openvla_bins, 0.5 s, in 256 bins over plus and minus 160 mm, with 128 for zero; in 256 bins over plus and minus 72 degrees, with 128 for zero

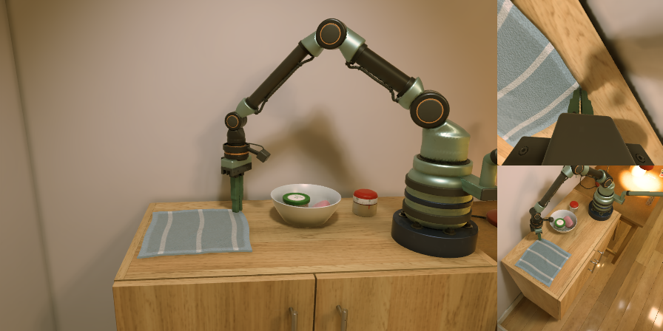R -30 111 1057, 0 96 27, 60 -22 77, 3. Camera 409, 0 -96 -27

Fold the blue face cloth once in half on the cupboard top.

117 86 105 128 134 131 9
